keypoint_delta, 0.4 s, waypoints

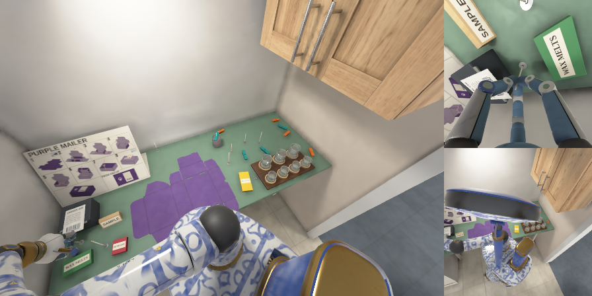R -606 742 134, -15 93 34, -59 19 -78, 0, tips 0 -9 147, 6 4 146, -6 4 147. Base. Head -54 50. Camera 1592, 0 77 64, 100 0 0

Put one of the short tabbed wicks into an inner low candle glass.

R500484500t500502499i498499499m503498498 B500500500
